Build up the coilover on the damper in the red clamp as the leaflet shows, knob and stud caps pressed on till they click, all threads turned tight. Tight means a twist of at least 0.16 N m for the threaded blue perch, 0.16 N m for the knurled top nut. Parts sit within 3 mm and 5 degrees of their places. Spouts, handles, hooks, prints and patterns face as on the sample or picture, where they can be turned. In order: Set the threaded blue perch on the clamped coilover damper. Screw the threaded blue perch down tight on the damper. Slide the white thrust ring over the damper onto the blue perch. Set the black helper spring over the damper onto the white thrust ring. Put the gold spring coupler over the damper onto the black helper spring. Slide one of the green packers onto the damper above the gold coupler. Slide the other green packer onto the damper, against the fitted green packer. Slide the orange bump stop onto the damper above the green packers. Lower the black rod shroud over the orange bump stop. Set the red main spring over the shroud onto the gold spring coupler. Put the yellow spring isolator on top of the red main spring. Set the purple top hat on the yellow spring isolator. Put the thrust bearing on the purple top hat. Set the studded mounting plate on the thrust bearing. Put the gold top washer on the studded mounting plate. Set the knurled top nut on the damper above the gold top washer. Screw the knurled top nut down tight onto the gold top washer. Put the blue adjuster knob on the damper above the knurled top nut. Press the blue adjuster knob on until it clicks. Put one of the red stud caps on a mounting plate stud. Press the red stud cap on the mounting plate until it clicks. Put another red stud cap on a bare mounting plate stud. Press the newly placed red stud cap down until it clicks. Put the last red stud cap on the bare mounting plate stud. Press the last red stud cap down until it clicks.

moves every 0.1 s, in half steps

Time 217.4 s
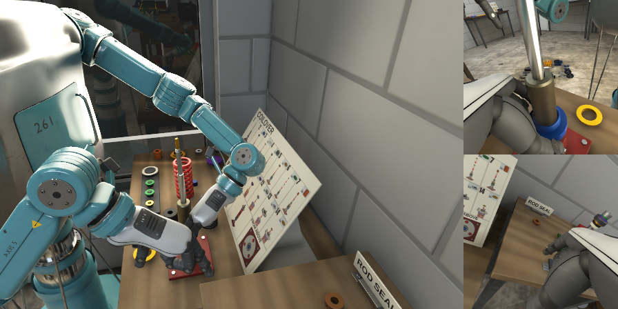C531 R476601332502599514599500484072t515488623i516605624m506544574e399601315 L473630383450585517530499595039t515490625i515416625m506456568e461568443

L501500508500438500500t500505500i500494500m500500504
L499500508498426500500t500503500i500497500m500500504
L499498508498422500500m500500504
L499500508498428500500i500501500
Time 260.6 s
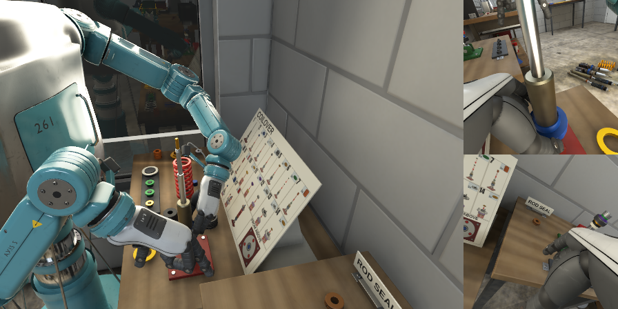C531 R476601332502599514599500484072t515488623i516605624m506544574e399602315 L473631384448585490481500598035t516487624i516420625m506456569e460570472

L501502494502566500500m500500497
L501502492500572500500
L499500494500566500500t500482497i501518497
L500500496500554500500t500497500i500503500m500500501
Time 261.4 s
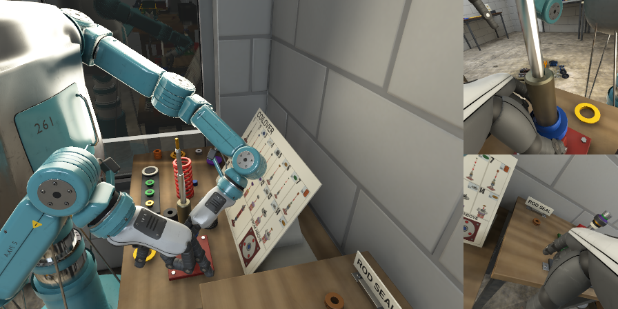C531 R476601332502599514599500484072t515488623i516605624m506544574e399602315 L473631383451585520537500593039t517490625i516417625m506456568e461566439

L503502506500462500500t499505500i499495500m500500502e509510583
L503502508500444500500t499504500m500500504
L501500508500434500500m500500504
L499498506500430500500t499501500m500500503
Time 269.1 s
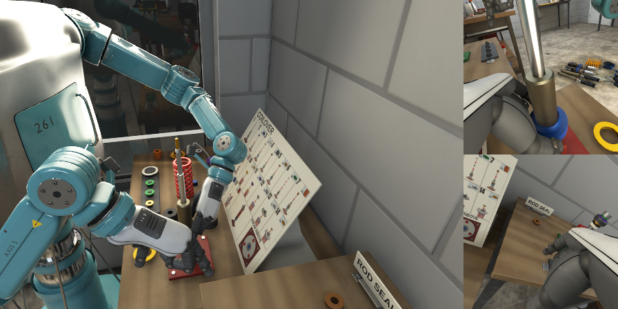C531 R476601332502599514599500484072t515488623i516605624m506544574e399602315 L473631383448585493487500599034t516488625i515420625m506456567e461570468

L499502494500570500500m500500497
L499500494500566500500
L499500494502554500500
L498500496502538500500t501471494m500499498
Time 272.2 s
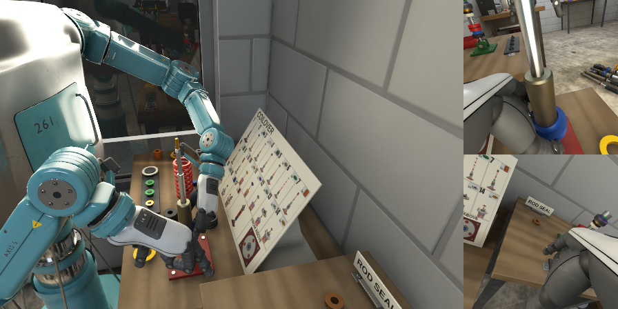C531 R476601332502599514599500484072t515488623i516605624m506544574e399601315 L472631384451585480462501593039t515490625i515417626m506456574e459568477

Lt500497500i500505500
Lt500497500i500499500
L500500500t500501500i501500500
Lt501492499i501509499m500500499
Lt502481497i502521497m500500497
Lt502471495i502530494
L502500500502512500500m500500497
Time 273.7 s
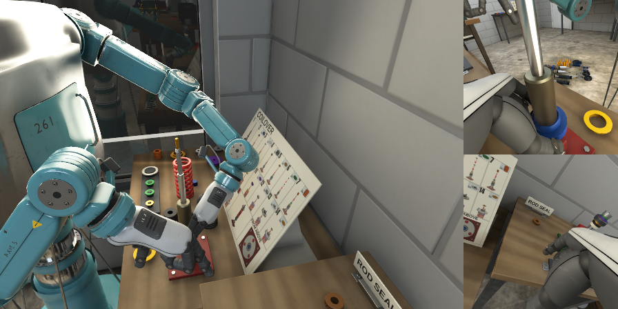C531 R476601332502599514599500484072t515488623i516605624m506544574e399601315 L473631383448585508516501599037t516489625i514417625m506456570e462569454

L500500504502472500500t500505500i500496500e500500550
L501502506500452500500t500505500i501494500m500500502
L501500506500438500500i501496500m500500503
L497500506500440500500i501499500m500500503
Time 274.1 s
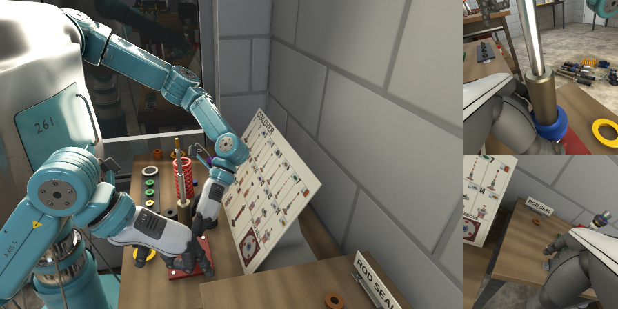C531 R476601332502599514599500485072t515488623i516605624m506544574e399602315 L473632384448585493485499599045t515494625i515412625m506456572e461569469

L496498504498452500500t500499500i500502500m500500503e491490561
L498500502498472500500t500496500i500506500
Li500506500
L502500500500498500500i500506500
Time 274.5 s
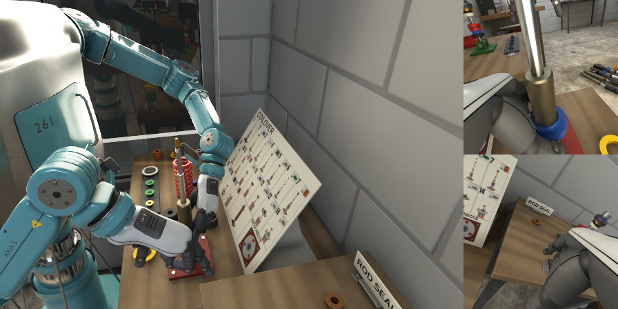C531 R476601332502599514599500484072t515488623i516605624m506544574e399601315 L473631384451585480463500593041t515492625i515416625m506456574e459568477

Lt500497500i500505500
Li500501500
Lt500497500
Lt500499500i500503500
Lt500488499i501515499m500500498
Lt501477497i502525496m500500497
L500500500500502500500t502472495i503530494m500500497
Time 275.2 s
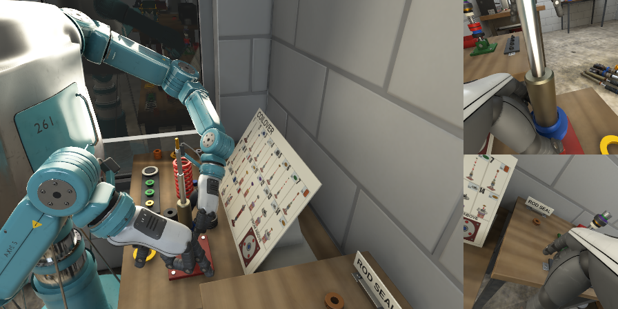C531 R476601332502599514599500484072t515488623i516605624m506544574e399601315 L473631384451585480463500593034t515487625i515420625m506456572e459568477

L500500500500516500500m500500497
L500500498500534500500t502471494i503531493m500500497
L500500496500546500500m500500497
L500500496500550500500m500500497
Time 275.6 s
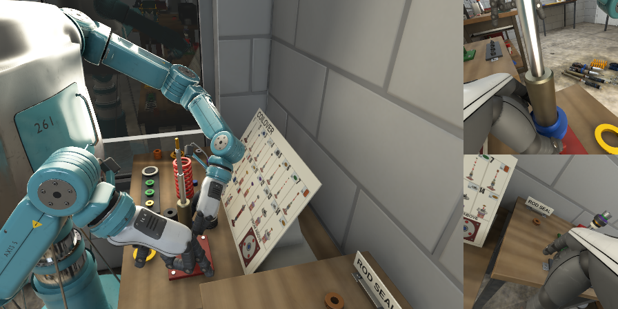C531 R476601332502599514599500484072t515488623i516605624m506544574e399601315 L473631384448585493487500599034t516487625i514420625m506456569e460569470

L500500498500534500500
L500500500500514500500m500500497
hold
L500500500502500500500m500500497
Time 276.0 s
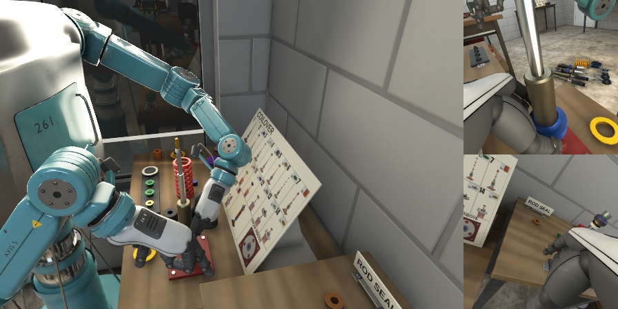C531 R476601332502599514599500484072t515488623i516605624m506544574e399601315 L473631383447585498498501600034t516486625i514420625m507456566e461569463

hold
hold
L500500500500522500500m500499498
L500500498500540500500
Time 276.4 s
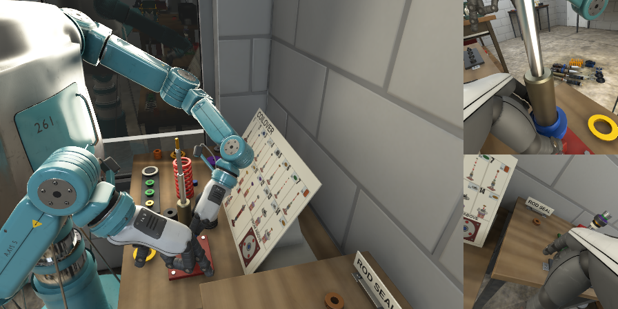C531 R476601333502599514599500484072t515488623i516605624m506544574e399601315 L473631383447585501503500600034t516486625i514420625m507456564e462569461

L500500498502530500500
hold
L500500500500502500500
hold
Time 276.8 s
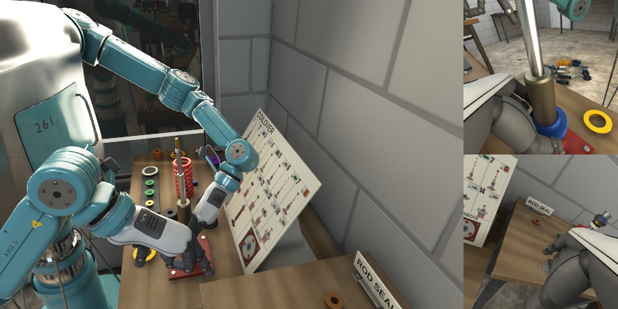C531 R476601332502599514599500484072t515488623i516605624m506544574e399601315 L473631383448585508516501599034t516486625i514420625m507455562e462569454

Lt500472494
L500500500502508500500
L500500500502520500500
L500500498502530500500
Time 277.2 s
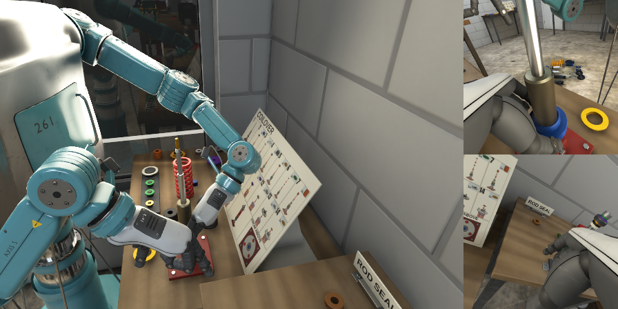C531 R476601332502599514599500484072t515488623i516605624m506544574e399601315 L473631383448585512522500597034t516486625i514420625m507455562e462568450

L500500498500534500500
L500500498500526498500
L500500500502514498500
hold
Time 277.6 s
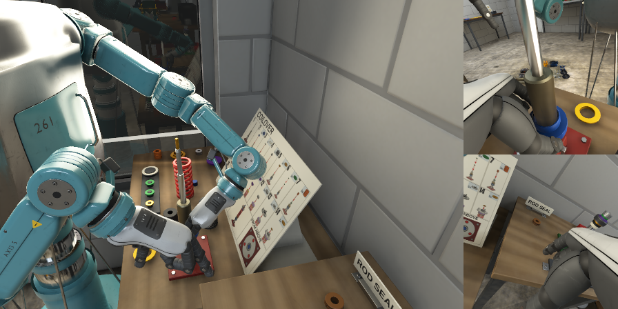C531 R476601332502599514599500484072t515488623i516605624m506544574e399601315 L473631383451585520539500592034t516486625i514420625m507455562e461566439

hold
Lt499479496i504524495
Lt499493499i501508499
Lt500501500i500499500
Lt500501500
Lt500502500i500499500
L498500500500500500500t500502500i500499500
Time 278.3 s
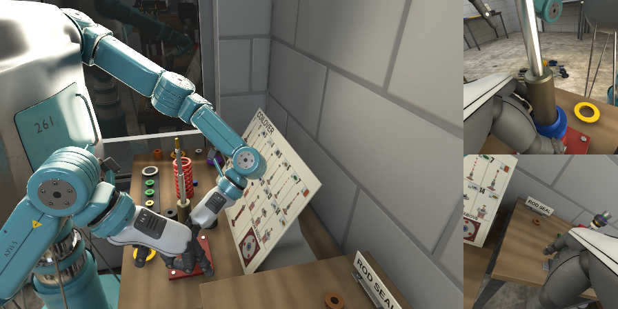C531 R476601332502599514599500484072t515488623i516605624m506544574e399601315 L473631383452585521539500592038t516488625i513416625m507455562e461566439

Lt500506500i500496500m500500502
Lt499506500i501494500m500501506
Li501496500m500502507
Li501499500m500501507
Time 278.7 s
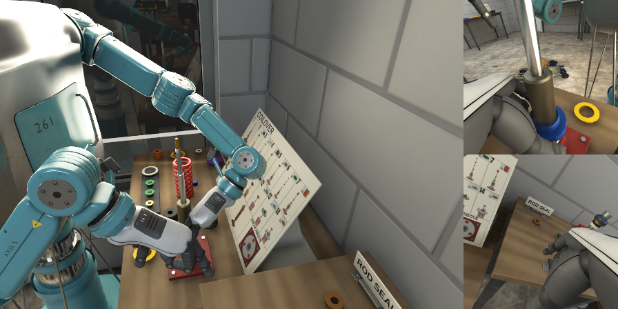C531 R476601332502599514599500484072t515488623i516605624m506544574e399601315 L473631383452585521539500592045t516494625i514411625m507457568e461566439

L500500500500498500500t499500500i501501500m500500506
L502500502500484500500
L502502502500468500500t500499500e510508569
L503502506500450500500m500500501
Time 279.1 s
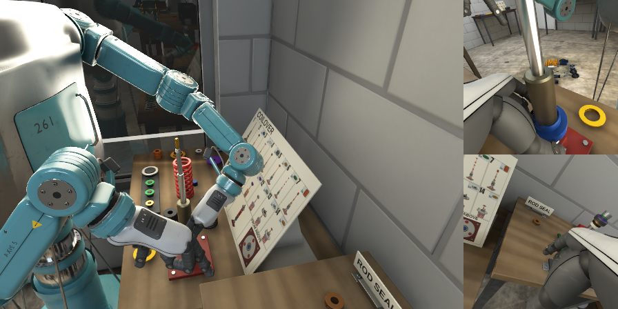C531 R476601332502599514599500484072t515488623i516605624m506544574e399601315 L473632383450585515529500596045t515494625i515412625m507457573e462567446

L501500508500436500500
L499500508498430500500
L499498506498432500500e486500604
L496498504498442502500
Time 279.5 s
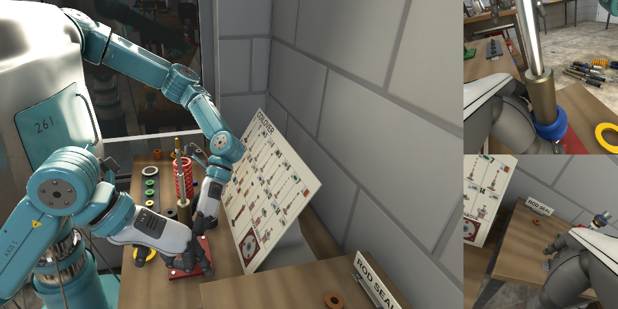C531 R476601333502599514599500485072t515488623i516605624m506544574e399601315 L473632384449585488476499597044t515494625i515412625m507457574e460569470

L498498502498456500500t500499500i500503500
L498500502498476500500t500497500i500506500
hold
L500500500500498500500t500497500i500506500
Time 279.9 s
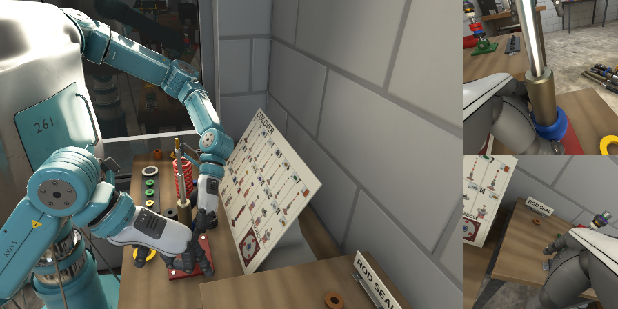C531 R476601332502599514599500484072t515488623i516605624m506544574e399601315 L473631384451585479462500592040t515491625i515417625m507457574e459568477

Lt500497500i500501500
Lt500497500i500499500
Lt500497500i500499500
Lt501489499i501514499m500500499
Lt502475496i503528495m500500497
Lt503464491i504537490
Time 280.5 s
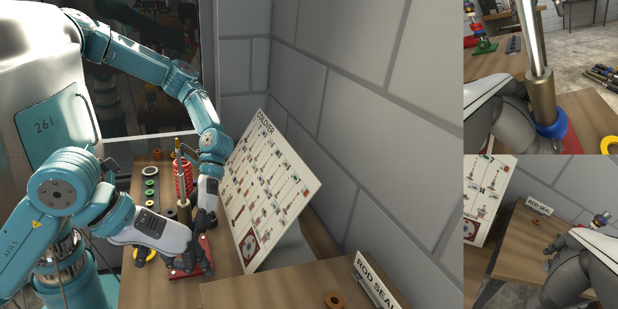C531 R476601332502599514599500484072t515488623i516605624m506544574e399601315 L473632384452585479461500592035t515488624i515419625m507457572e459568478

L500500500500502500500m500500497
L500500498500512500500t503463490i504538489m500500497
L500500496500526500500m500500497
L501500494500540500500m500500497
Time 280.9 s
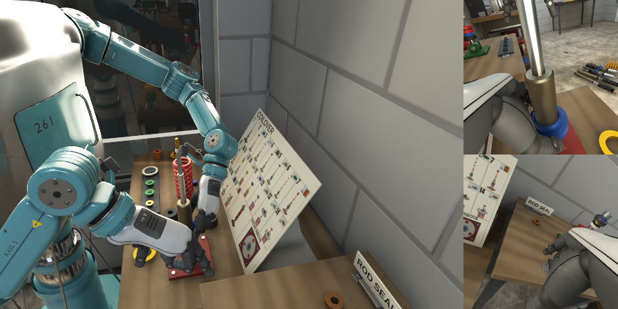C531 R476601333502599514599500484072t515488623i516605624m506544574e399601315 L473632384450585485473501596034t517487625i513420625m507457568e459569475

L499500494500550502500
L497500494500546502500t500464490m500500497
L496498496502536500500
L496498498502522500500t499464490m500500497
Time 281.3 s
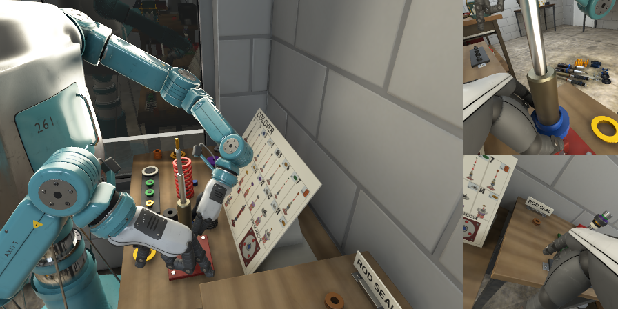C531 R476601332502599514599500484072t515488623i516605624m506544574e399601315 L474631383447585499500501600033t518486625i513420625m507457565e461569463

hold
L492500499
Lt498465490m500499499
hold
Lt498481497i503520497
Lt501500500i500500501m500501501
Lt500501500i500499500
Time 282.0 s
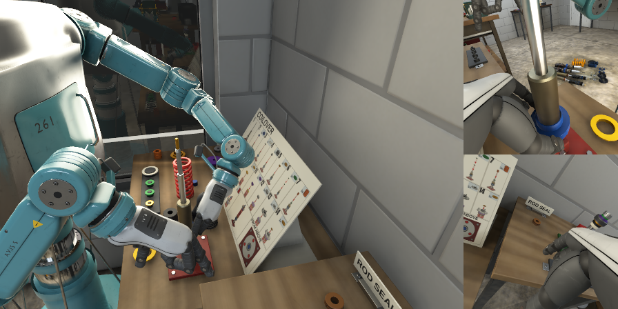C531 R476601332502599514599500484072t515488623i516605624m506544574e399601315 L474631383447585500501501600035t518487625i513419625m507456563e461569461

Lt500501500i500499500
Lt501501500i500499500
Lt501502500i500498500
Lt500508500i501492500m500500504
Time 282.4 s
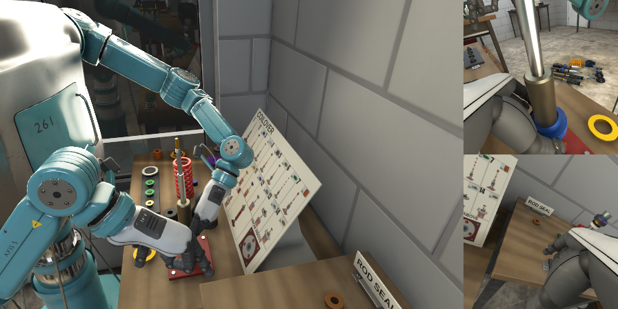C531 R476601332502599514599500484072t515488623i516605624m506544574e399601315 L473631383447585501503500600039t518490625i513416625m507457564e461569461

Lt499508500m500500506
Lt498504500i502496500m500500506
Li501501500m500500506
hold
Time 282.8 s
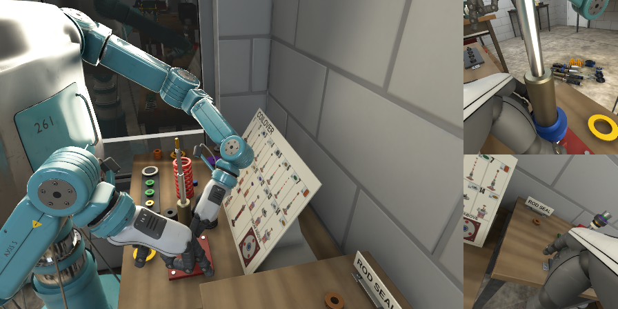C531 R476601332502599514599500484072t515488623i516605624m506544574e399601315 L473631383447585502503500600047t516496625i515411625m507457572e461569460

Lt499499500
Lm500499501
hold
Li501500500m500500501
L502496500
L512480501
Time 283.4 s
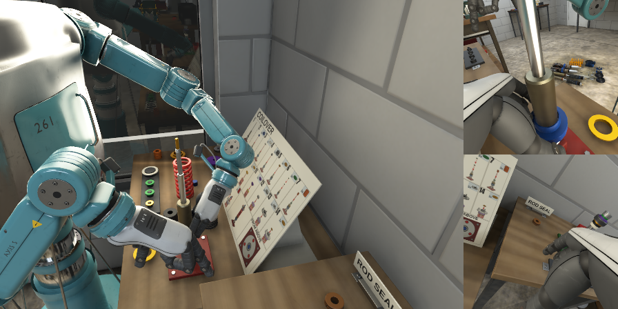C531 R476601332502599514599500484072t515488623i516605624m506544574e399601315 L473631383447585502503500600046t515495625i515412625m507457574e462569461

L524460499e516474496
L536442500e519462494
L541428503500502500500t500502500i499498500e521460494
L534416514500504504500e518458502
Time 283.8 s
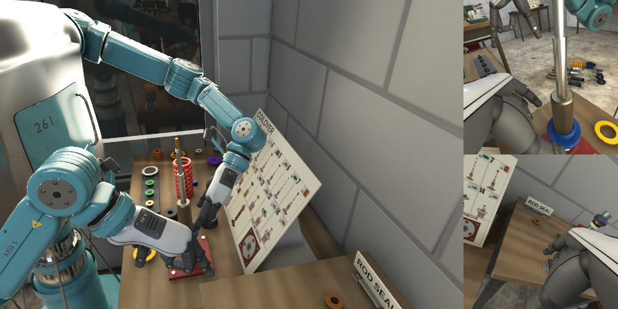C531 R476601332502599514599500484072t515488623i516605624m506544574e399601315 L480618384447585502504500600047t515496625i515411625m507457574e465562460

L523410524501506506500t500501500i500498500e517456512
L514404535501508508500e517454522
L505406544501510508500e513458529
L492414557501512510500e507462544
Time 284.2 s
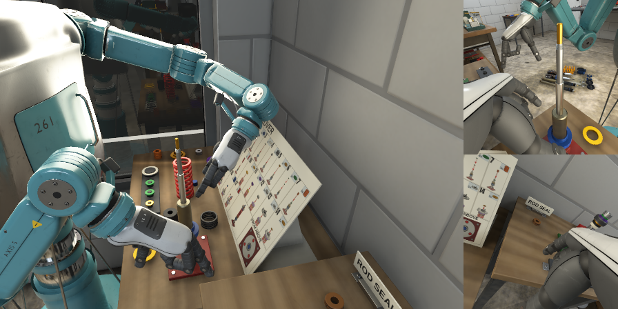C531 R476601332502599514599500484072t515488623i516605624m506544574e399601315 L483600391443582505509500600048t515496625i515410625m507457574e468553464

L478426569501512510500
L461450579501508508500
L449472584501506506500
L439488587501506506500
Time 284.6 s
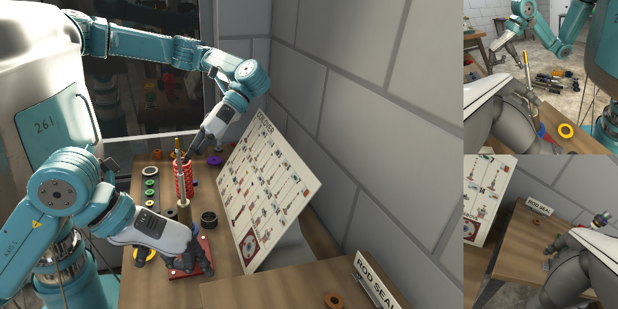C531 R476601332502599514599500485072t515488623i516605624m506544574e399601315 L474588409440579510516500599048t515496625i515410625m507457574e466549481

L437496588500506504500
L435500588500506504500e455494588
L435502588500504504500e451488584
L435502588501504506500
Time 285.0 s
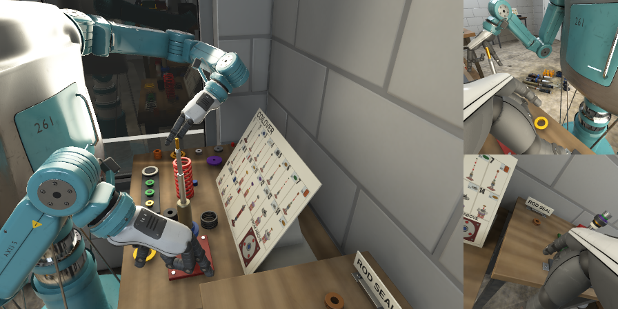C531 R476601332502599514599500485072t515488623i516605624m506544574e399601315 L460588428439578512519500598048t515496625i515410625m507457574e456548500

L435502588501504506500
L437504588500506504500
L437508588500508502500
L439520585500508502500
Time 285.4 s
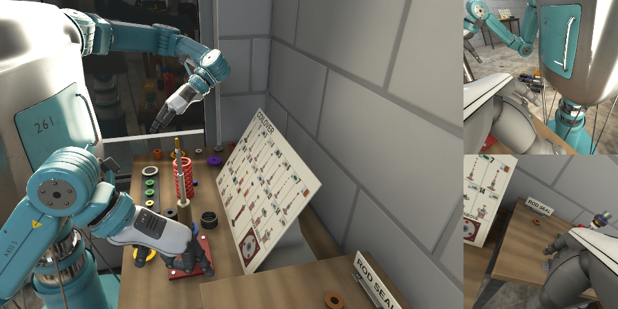C531 R476601332502599514599500485072t515488623i516605624m506544574e399601315 L447589447438577514523501597048t515496625i515410625m507457574e443546515

L443534581502510500500
L452554574502514498500
L461572565500518496500
L472586551497520494500
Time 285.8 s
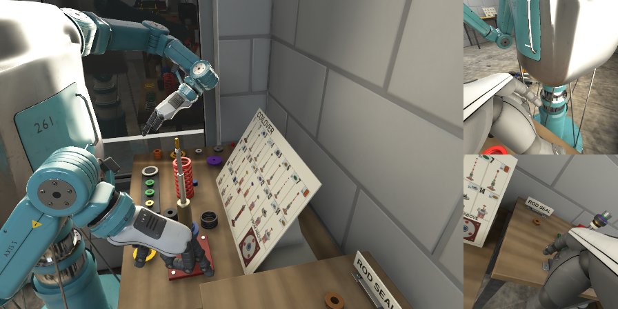C531 R476601332502599514599500484072t515488623i516605624m506544574e399601315 L438599460440578520532500595048t515496625i515410625m507457574e431545523

L480596538497520492500
L489602529497520490500e509524489
L493602525497520490500
L494598521497520490500
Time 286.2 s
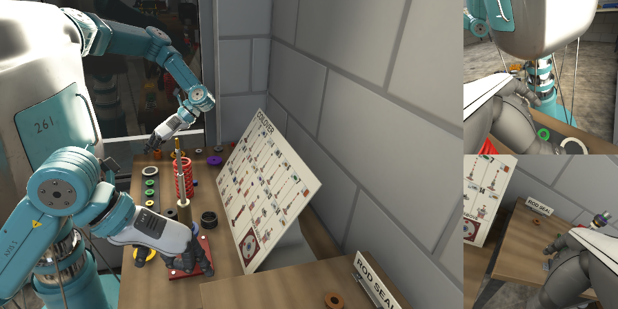C531 R476601332502599514599500484072t515488623i516605624m506544574e399601315 L435621468448582526545500589048t515496625i515410625m507457574e432551521

L494592519495518491500
L496572517497514492500
L497548512497510494500
L499524506
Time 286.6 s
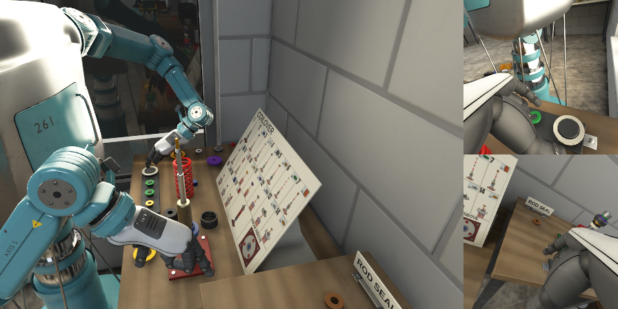C531 R476601332502599514599500484072t515488623i516605624m506544574e399601315 L435636472455585529554500584048t515496625i515410625m507457574e433557518

hold
hold
hold
L486514504
L473528509
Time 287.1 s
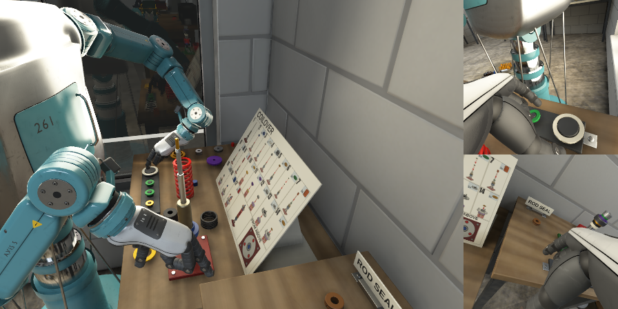C531 R476601332502599514599500484072t515488623i516605624m506544574e399601315 L434638472456585529555500584048t515496625i515410625m507457574e432558518

L467536514
L469536514
L475534511
L483530508
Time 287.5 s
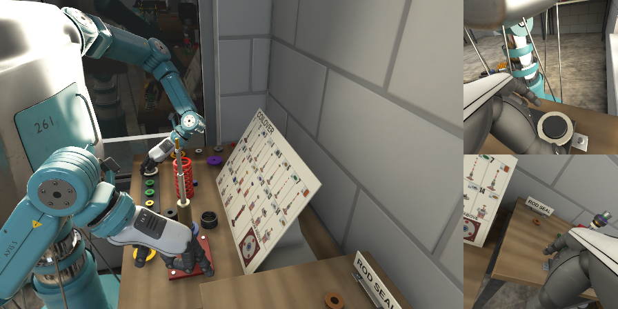C531 R476601332502599514599500484072t515488623i516605624m506544574e399601315 L427646475456585529555500584048t515496625i515410625m507457574e430560519

L487528508
L491524507
L494514505
L498506500
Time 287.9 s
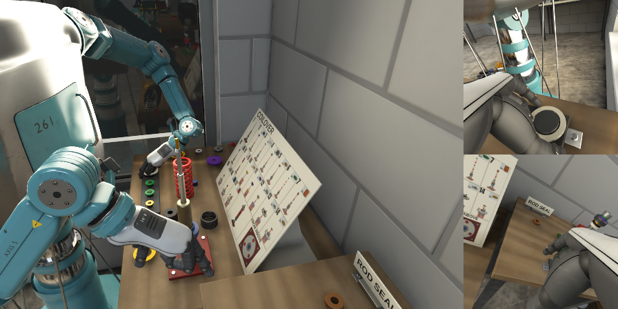C531 R476601332502599514599500484072t515488623i516605624m506544574e399601315 L425651476456585529555500584048t515496625i515410625m507457574e429562518

hold
Lt500499500i500503500
Lt500497500i500506500
Lt500497500
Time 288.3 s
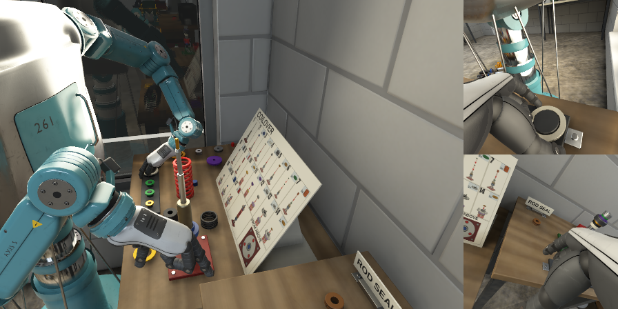C531 R476601332502599514599500484072t515488623i516605624m506544574e399601315 L425651476456585529555500584046t515496625i515412625m507457574e429562518

Lt501497500i500506500
Lt500497500i500505500
Lt500497500i500505500
Lt500497500i500505500
